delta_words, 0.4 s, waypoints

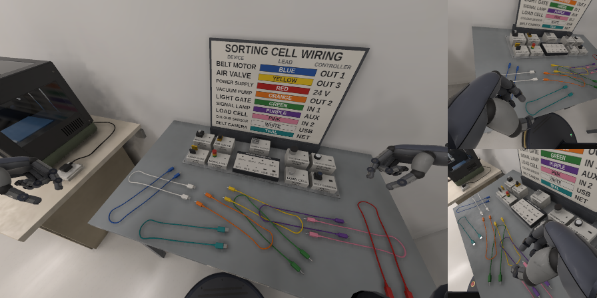R 400 344 227, -62 65 -44, -39 22 89, 15, tips 15 26 124, 15 68 126, 6 43 74, -10 40 66, -21 39 60. L -423 345 192, 66 65 -38, -31 -23 -92, 16, tips 15 -25 124, 15 -68 125, 6 -44 75, -10 -40 66, -22 -39 60. Base. Head -3 46. Camera 1424, 0 72 70, 100 0 0

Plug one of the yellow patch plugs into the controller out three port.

R right 0 close 1t500500501i501500500m500500500r500500501l501500500 L right 0 open 1t500501500i500500500m500500500r500500500l500499500 B507499381
